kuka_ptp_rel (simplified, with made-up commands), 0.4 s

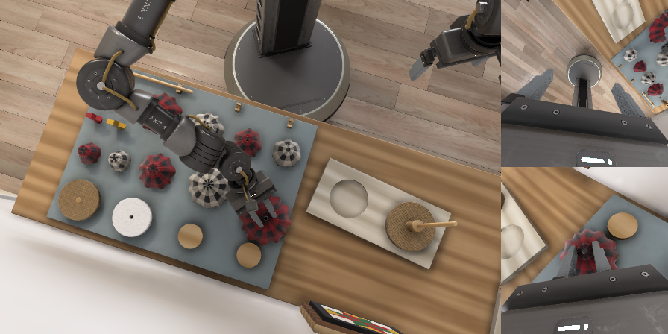R joints 64 51 -91 99 -23 -30 -88, 631 -275 64, 66 26 -71, 36 -93 0, 30. L joints 153 5 -138 112 -31 46 -166, 446 100 409, 0 0 -100, 0 -100 0, 110. Torso joints 813. Base. Camera 667 -325 1182, -15 4 -99, 23 97 0

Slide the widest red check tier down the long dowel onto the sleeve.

R: PTP_REL {A1 5.13, A2 0.42, A3 -0.17, A4 3.36, A5 -5.86, A6 -0.23, A7 4.69}
R: GRIP(19.8)
L: PTP_REL {A1 -0.09, A2 0.09, A3 -0.03, A4 0.25, A5 0.05, A6 -0.31, A7 0.05}
SET_torso({t1 1.5})
